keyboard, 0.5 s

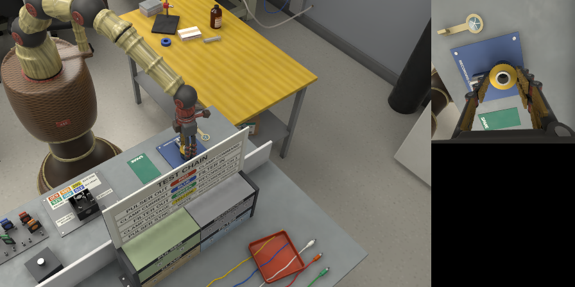R -66 1207 948, 0 100 -1, 45 -1 -89, 55. Base. Camera 1261, 3 78 63, 100 -4 0

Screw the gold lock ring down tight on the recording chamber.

> f1 k1 e38 z11
